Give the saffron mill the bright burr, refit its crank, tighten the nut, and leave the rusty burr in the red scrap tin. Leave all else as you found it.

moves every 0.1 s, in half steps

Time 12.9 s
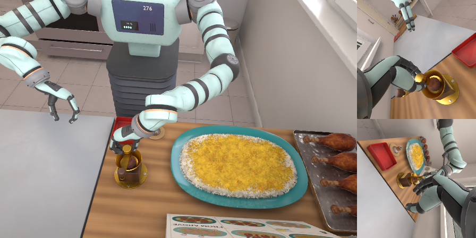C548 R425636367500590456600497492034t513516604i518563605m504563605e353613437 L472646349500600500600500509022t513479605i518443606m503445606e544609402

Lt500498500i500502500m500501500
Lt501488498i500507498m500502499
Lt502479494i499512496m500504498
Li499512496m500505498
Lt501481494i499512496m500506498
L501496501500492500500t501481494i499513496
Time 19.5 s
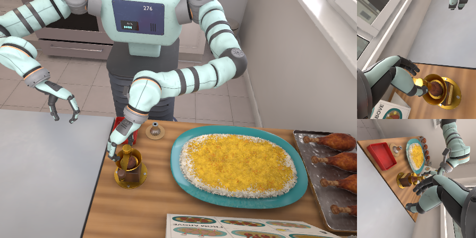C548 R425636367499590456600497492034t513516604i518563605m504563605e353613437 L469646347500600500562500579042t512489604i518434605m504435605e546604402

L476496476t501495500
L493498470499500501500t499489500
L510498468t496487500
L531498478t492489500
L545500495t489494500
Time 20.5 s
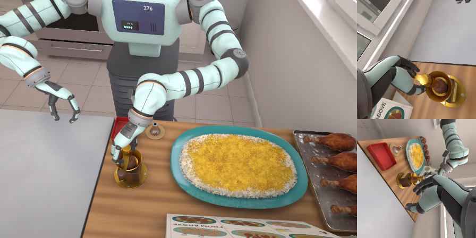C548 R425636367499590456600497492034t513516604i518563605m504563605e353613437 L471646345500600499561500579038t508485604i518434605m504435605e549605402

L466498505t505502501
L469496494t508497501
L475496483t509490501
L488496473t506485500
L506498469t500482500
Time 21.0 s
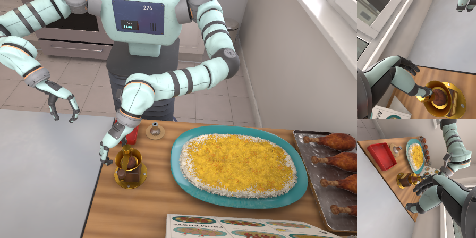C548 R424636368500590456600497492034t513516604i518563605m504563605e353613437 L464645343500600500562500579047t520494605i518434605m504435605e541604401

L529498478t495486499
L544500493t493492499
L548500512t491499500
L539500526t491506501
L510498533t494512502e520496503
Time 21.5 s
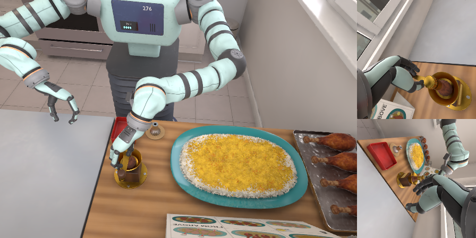C548 R424637367500590456600497492034t513516604i518563605m504563605e353613437 L471646341500600500561500579026t514473602i518434605m504435605e549605402

L481496529t497511501
L469496517t501508501
L466496505t506506501
L466496494t509500501
L472496483t510493501
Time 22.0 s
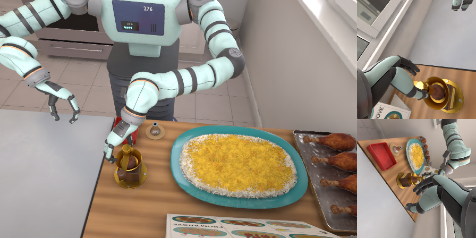C548 R425636367499590456600497492034t513516604i518563605m504563605e353613437 L466645346500600500562500579051t511498604i518434605m504435605e545604401

L488498470t505487500
L507498465t499487499
L531498475t496491499
L545498492t496496499
L549496516t496500500
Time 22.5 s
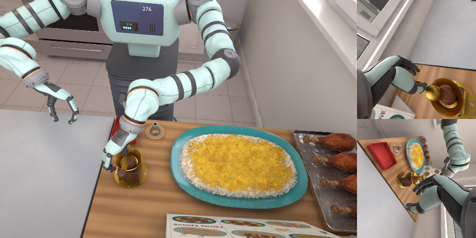C548 R424637367500590456600497492034t513516604i518563605m504563605e353614437 L467646339500600500562500579035t516482604i518434605m504435605e544604401

L541496533t497503500
L508496537t499504501
L478498532t500504501
L464498518
L463498502t500501500
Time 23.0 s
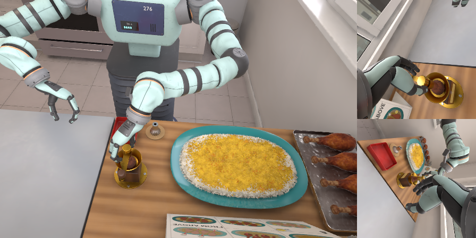C548 R424636367500590456600497492034t513516604i518563605m504563605e353614437 L469645346500600500562500579043t512490605i518434605m504435605e548604402

L466498488
L475496477t500493500
L492498469t497490499
L510498468t495492499
L531498478t494496499
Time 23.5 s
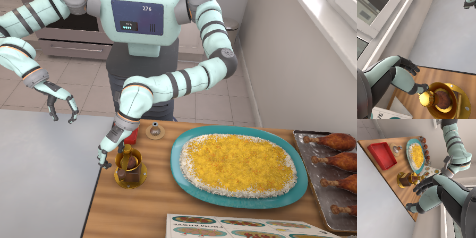C548 R424636367500590456600497492034t513516604i518563605m504563605e353614437 L464646341500600500561500579038t516485604i518434605m504435605e541604400

L544496493t496499500
L546496516t498502500
L541496533t501503501
L515496544t502504501
L488496548
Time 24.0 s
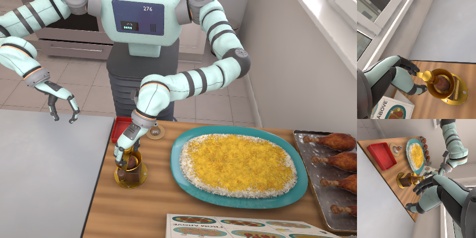C548 R425636367500590456600497492034t513516604i518563605m504563605e353613437 L474645345500600499562501579038t512485604i518434605m504435605e551604403

L485496531
L494496511
hold
hold
L503498503t500496500i500503500m500502500
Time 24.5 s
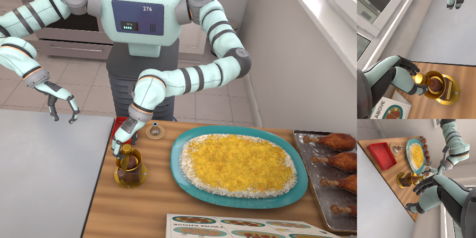C548 R424636367500590456600497492034t513516604i518563605m504563605e353614437 L472645349500600500562500579040t513487605i518434605m504435605e552604403

L501498504t500494500i500505500m500504500
Li500505500m500504500
Lt500495500i500505500m500504501
Lt500495500i500505500m500504501
Lt500495500i500505500m500505500
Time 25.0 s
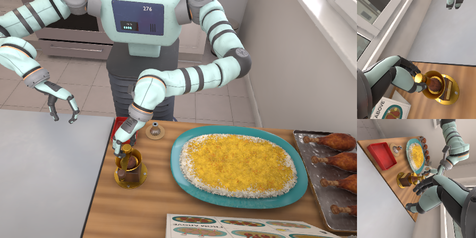C548 R424636367500590456600497492034t513516604i518563605m504563605e353613437 L472645349500600500562500579027t513480605i518441605m504440606e552604403

Lt500495500i500505500m500506500
Lt500495500i500505500m500506500
Lt500500499i500501500m500505500
Lt500497499i500502499m500501499
Lt501490497i499506498m500502498
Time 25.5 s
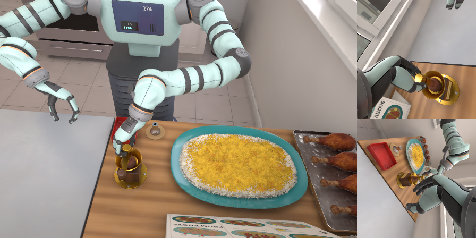C548 R424636367500590456600497492034t513516604i518563605m504563605e353613437 L472645349500600500562500579021t513478605i518444606m504446606e552604403

Lt501484496i499510497m500503498
L503494503t502481494i499512497m500505498
hold
L501492501t502483495m500506498
L501492501500494500500i500513496
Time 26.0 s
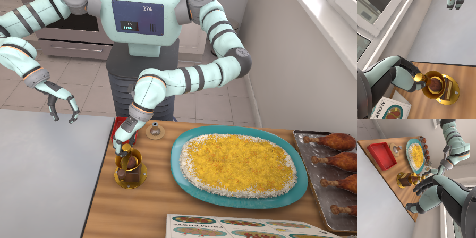C548 R424636367500590456600497492034t513516604i518563605m504563605e353613437 L472645349500600500561500579018t513476604i518444606m503446605e552604403

L500494503500456500500t501484495
L500496503500414500500
L500494503500396500500
R503498503 L501490501500400500500
R516498499 L501476501499438499500
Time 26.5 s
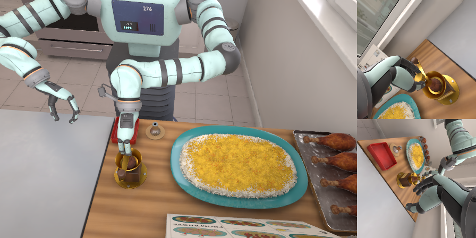C548 R425637367500590456600497492034t513516604i518563605m504563605e353614437 L472643349499600500489500599018t512476604i519445606m503446605e541599400

R534498495499500499500 L508462500
R555498491 L538466491499510499500
R569500488497500500500 L567480482500526500500
R578502485 L581492477500530500500
R579500484 L579502475500532500500
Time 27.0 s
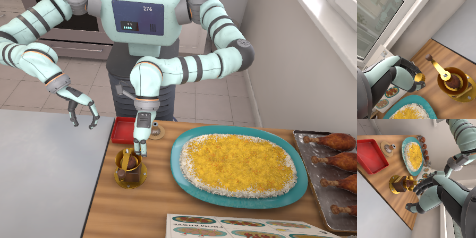C548 R442638363500589455600496492034t513516604i518563605m504563605e362616428 L486638344500600500504500600018t512476604i519445606m503446605e551597402

R578500485497502500500 L568516478500534500500e559518523
R577502487 L554532484500534500500e548524523
R578502485497500500500 L535554491500534500500t503484495m500505499e532536519
R578502485 L520572497500534500500
R572506482497500500500 L508582500500534500500
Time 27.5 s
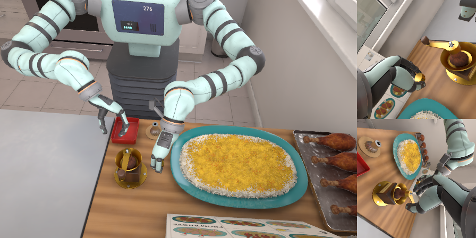C548 R463639358499589454600497492034t513516604i518563605m504563605e379617416 L496653340500600500536500593018t513476604i519445606m503446605e563605408

R564510482 L501586501500534500500
R545522481 L497588503500534500500
R526528481 L500582503497530500500
R510532482 L500566503497524500500
R502530484 L499546504500516500500
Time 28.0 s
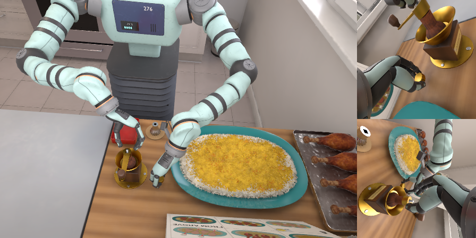C548 R472647352499589454600497492034t513516604i518563605m504563605e390621413 L496675340500600500560500580018t513476604i519445606m503447606e562618410

R499528487 L499532504500508500500
R499524490 L500520503
R497512494 L499510501
hold
hold
hold
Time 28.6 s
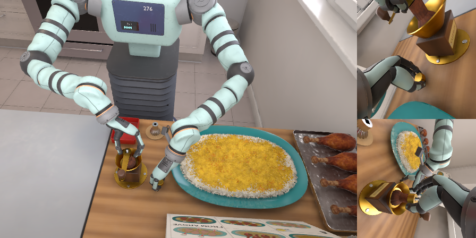C548 R472651349499588453600496492034t513516604i518563605m504563605e392623413 L496680340500600500562500579017t513476604i519445606m503447605e561621411

hold
R499498501
L497496503
R497496503
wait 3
R500498500t500505500i500495500m500495500 Lt501492498i499507498m501502499
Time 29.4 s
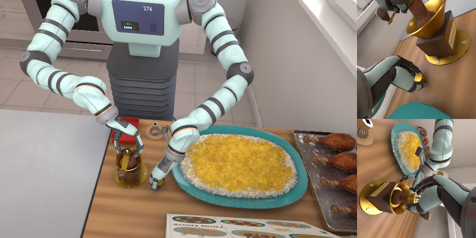C548 R472651349499588453600496492034t513516604i518563605m504563605e392623414 L496680340500600500561500579017t513476604i519445606m503447605e560621411

Lt500501500i500501500m500501500
Rt500505500i500495500m500495500 Li500499500m500499500
Rt500504500i500495500m500495500 Lt500501500i500498500m500498500
Rt500499500i500495500m500495500 Lt500501500i500497500m500497500
Ri500495500m500495500 Lt500502500i500497500m500497500
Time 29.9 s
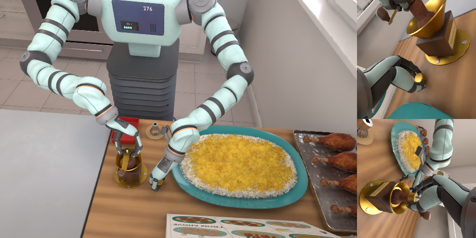C548 R472652349499588453600496492023t513520605i518556605m504555605e392623414 L496680340500600500561500579022t513478605i519443606m503445606e560621411

Ri500499500m500495500 Lt500507500i500494500m500492500
R499498501m500495500 Lt500506500i499495500
Ri500501500m500497500 Lt500504500
Rt500508499i500494499m500498499
Rt501515497i500489497m500496498
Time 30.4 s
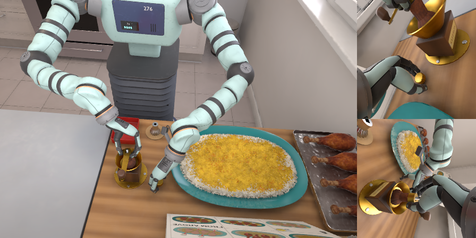C548 R472652349499588453600496492021t513520604i518555606m503552606e392623413 L496680340500600500561500579035t512484605i518437606m503437606e560621411

R499494501t502520494i499486495m500494496 L499494501
R499482501 L499474501
R499468504t502519494i499486495m500492497 L500448503
R499460504 L499422504
R496460504 L499404504i500501500
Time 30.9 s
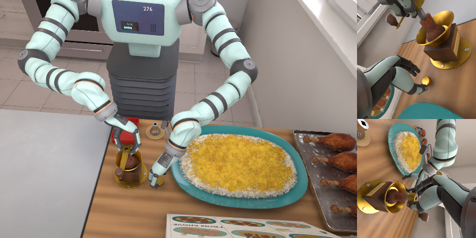C548 R472648349499588453600496491018t513522604i518553605m503551605e392620412 L496673340500600500561500579035t512484605i518437606m503437606e563616410

R486460505m501493497 L499396504
R467464507 L496394504
R443476508 L487398510497506497500
R425488512 L476406518492512494500e497450491
R415494513e440510530 L462432526483520491500e494464491
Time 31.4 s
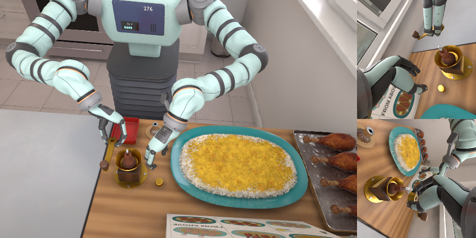C548 R460640350499588453600496491018t513522604i518553605m503551605e382617415 L494643342502600496565502576035t512484605i518438606m503437606e565601408

R414494515e442508535 L452462533480524488500
R416498515 L450486535480526488500
R416496512 L450498535479526490500
R418496513499500501500 L451506536478526488500
R421494513 L451506536479528487500
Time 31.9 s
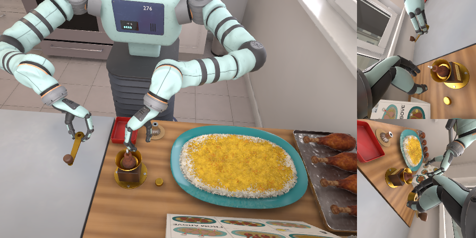C548 R437639354499588453600496492018t513522604i518553605m504551605e365617426 L480639350509596474582507557035t512484605i518438606m503437606e562600407

R432496511 L452510533480528488500
R452496508 L456518529479524490500
R476496504 L470532512485518493500
R494496503 L486544497490512496500
L497546489496506499500
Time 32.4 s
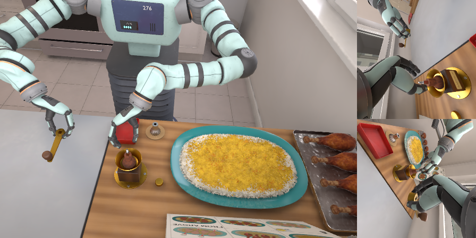C548 R425639355499588453600496492018t513522604i518553605m504551605e359616431 L470646354511590457592507538035t512484605i518438606m503437606e557607405

L504542484499502499500
L506538483
L507532485
L504518493
hold
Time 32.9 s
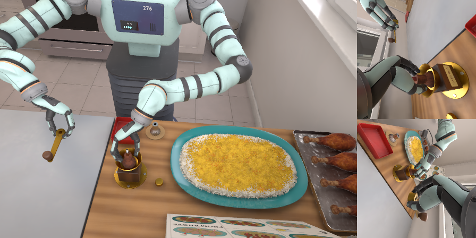C548 R426639355499588453600497492018t513522604i518553605m504551605e359616431 L471656350511590457592507538035t512484605i518438606m503437606e555612406

hold
L501496501
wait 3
R503498503 L503496503
hold
hold
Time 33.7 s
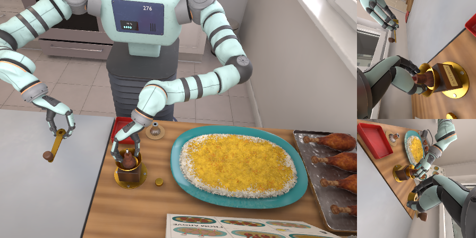C548 R426639355499588453600497492018t513522604i518553605m504551605e359616431 L472657350511590457592507538035t512484605i518438606m503437606e556612406

hold
L500496503t500495500i500507500m500506500
hold
L500496503t500495500i500507500m500506500
Lt500495500i500507500m500506500
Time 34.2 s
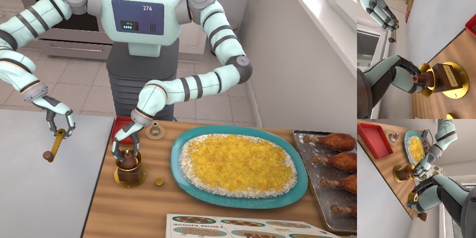C548 R426639355499588453600497492018t513522604i518553605m504551605e359616431 L471656350511590457592507538024t513480605i518444606m503442606e555612406

Rt500519494 Lt500495500i500507500m500506500
Lt500495500m500506500
Lt500501500i500501499m500506500
Lt500498499i500505498m500501499
Lt501491498i499509497m500502498
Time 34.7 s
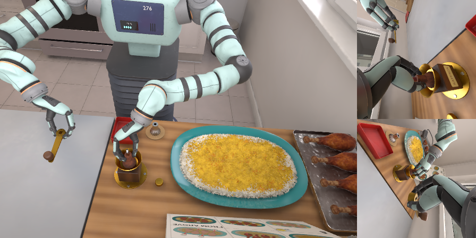C548 R426639355499588453600497492018t513522604i518553605m503551605e359616431 L471656350511590457592507538018t513478605i518448606m503448606e555612406

Lt501485496i499512497m501504498
Lt501484495i499513496m501505498
hold
hold
L501492501t501484495i499514495
L501472501
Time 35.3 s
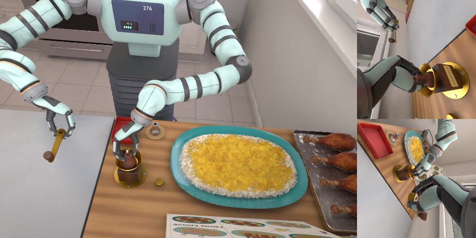C548 R426639355499588453600497492018t513522604i518553605m503551605e359616431 L471656349511590457592507538015t513476604i518448606m504448605e555612406

L501448504m500506497
L501430504t502483495
L503420503
L501416504
L500420511
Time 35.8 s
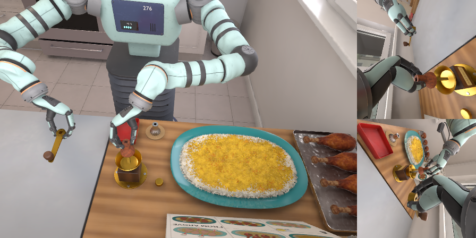C548 R426639355499588453600497492018t513522604i518553605m503551605e359616431 L471638350511590457592507538015t513476604i518449606m504449605e556601404

L492444541
L485474573
L481500592
L479520599
L479536593
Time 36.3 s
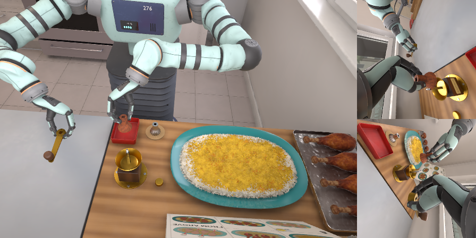C548 R426639355499588453600497492018t513522604i518553605m503551605e359616431 L467633369511589456592507538015t513477604i518449606m504449605e557598404

L481546586
R501496501 L482556576
L488564565
L489572555
L491572548m500504498
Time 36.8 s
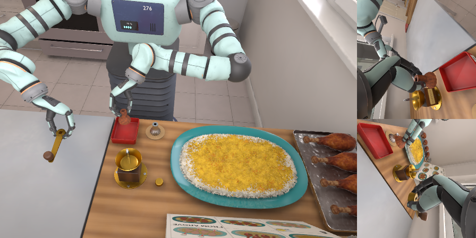C548 R426639355499588453600497492018t513522604i518553605m503551605e359616431 L463650388511589457592507538015t513477604i518449606m504449605e553611405

L492564538
Rt502519494m500494497 L495548527
L498526516
L501506507
hold
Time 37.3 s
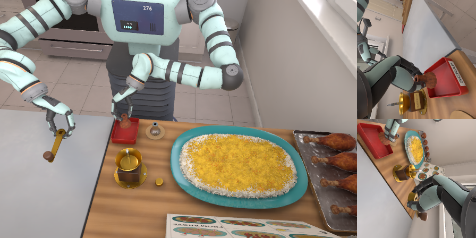C548 R426639355499588453600497492018t513522604i518553605m503551605e359616431 L461662394511590457592507538015t513476604i518449606m503449605e551621407

hold
L501510501
L501526501e501512504
L501536501e501518507
L503538503e501522510
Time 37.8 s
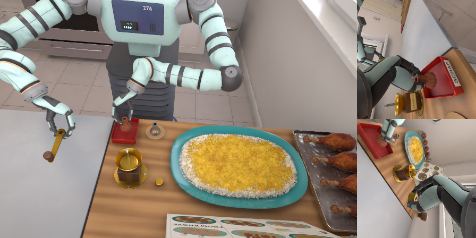C548 R426639355499588453600497492018t513522604i518553605m503551605e359616431 L461666394511590457592507538015t513476604i518449606m503449605e551624408

L501532504e501518510
L500522503e500512506
L500508503
hold
hold
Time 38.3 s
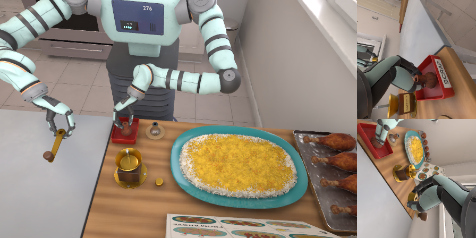C548 R426639355499588453600497492018t513522604i518553605m503551605e359616431 L461673394511590457592507538015t513476604i518449606m503449605e551627410

L501498501t502487496i499510496m500503499
Lt501495499i500504499m500501500
L503496503500502500500t500501500i500499500m500499500
Lt500501500i500499500m500499500
L501496501t500502500i500498500m500498500
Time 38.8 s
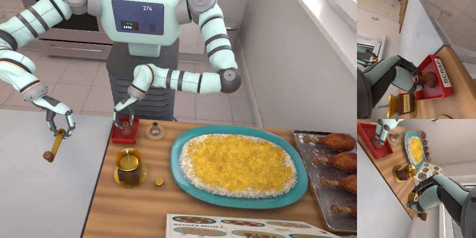C548 R426639355499588453600497492018t513522604i518553605m503551605e359616431 L461673394511590457593507537019t513478605i518447606m503447605e551626410

L500492503t500502500i500498500m500497500
L498476510t500505500i500493500m500494500
L500460520t500507500i500490499m500491500
L511446526t500505500i499492499
L527440524501502501500t500502500
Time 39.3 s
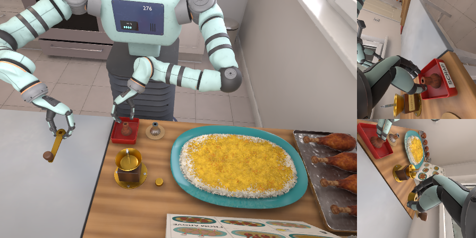C548 R426639355499588453600497492018t513522604i518553605m503551605e359616431 L462666397510590457593507537033t512485605i518439605m503439605e552624409

L555460511504504501500
L583486497504506501500
L595498488504508501500e607454541
L592502488504508501500e597448548
L574502490504506501500
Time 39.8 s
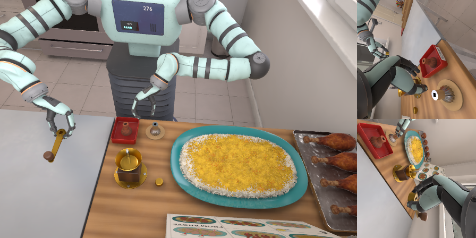C548 R426639355499588453600497492018t513522604i518553605m503551605e359617431 L480661397507591459595507532035t512485605i517437605m503437605e575612417

L552500494503504500500
L525498497
L507498499500500500500
L500498500
hold
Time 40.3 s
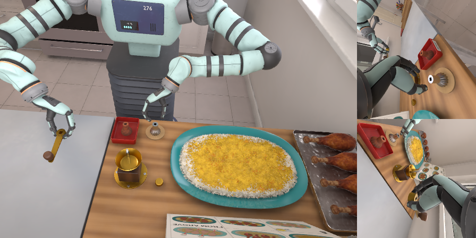C548 R426639355499588453600497492018t513522604i518553605m503551605e359616431 L490662395505592461595507529035t512485605i517437605m503437605e582608422

L500498503
L500510503
L500524503
L500532503
L500536503
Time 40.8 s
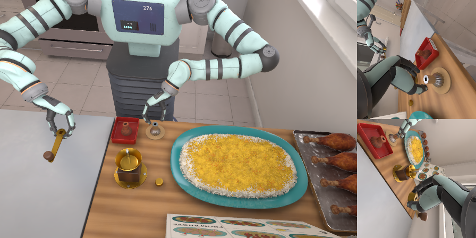C548 R426639355499588453600497492018t513522604i518553605m503551605e359616431 L490666395505592461595507529035t512485605i517437605m503437605e582612423

L500534503
L500528503
L500516503
hold
hold
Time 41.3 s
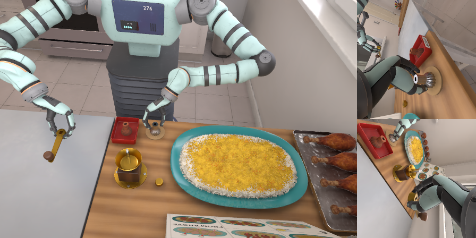C548 R426639355499588453600497492018t513522604i518553605m503551605e359616431 L489673395505592461595507529035t512485605i517437605m503437605e581617424

hold
Lt500493500i500505500m500505500
L500496500
Li500505500m500505500
Lt500495500i500505500m500505500
Lt500495500i500505500m500505500
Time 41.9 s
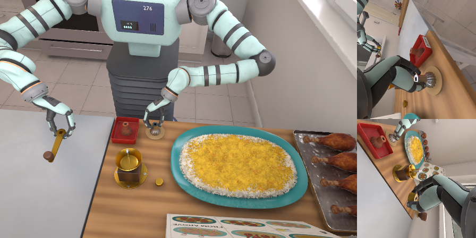C548 R426639355499588453600497492018t513522604i518553605m503551605e359616431 L489673395505592461595507529021t513477605i517444605m503444605e581617424

Li500505500m500505500
Lt500501500i500505500m500505500
Lt500496499i500502499m500501499
Lt501489497i500505498m500502498
Lt502482494i500507497m500503498
Lt502482494i500509497m500505498
